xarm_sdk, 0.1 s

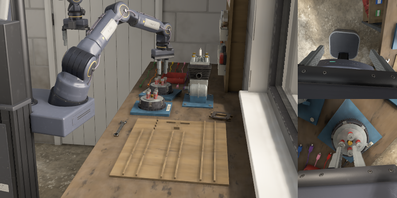R 619 -379 127, 0 0 -100, -70 71 0, 25. L 377 -20 291, 0 0 -100, 0 -100 0, 110. Base. Camera -1390 -1011 668, 90 31 -31, 33 -94 0
right.set_servo_cartesian([618.8, -379.2, 127.0, -179.9, 0.3, -135.3])
right.set_gripper_position(190)
left.set_servo_cartesian([377.2, -19.8, 291.1, -179.9, 0.1, 0.0])
left.set_gripper_position(850)
base.move(0.0, 0.0, 0.0)

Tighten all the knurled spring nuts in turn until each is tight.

right.set_servo_cartesian([612.8, -371.9, 127.9, -180.0, 0.3, -110.3])
left.set_servo_cartesian([377.2, -19.8, 291.1, -180.0, 0.1, 0.0])
base.move(0.0, -0.1, 0.0)
